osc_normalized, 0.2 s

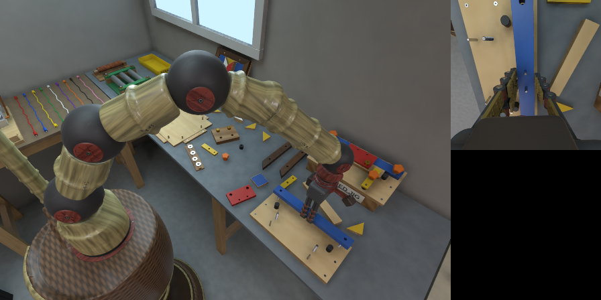R 549 -433 85, 1 -1 -100, 100 -9 1, 33. Base. Camera 43 -505 820, 51 48 -71, 67 -74 -1

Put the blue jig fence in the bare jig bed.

[0.002, 0.001, -0.004, 0.000, 0.001, -0.014, 0.64, 0.000, 0.000, 0.000]
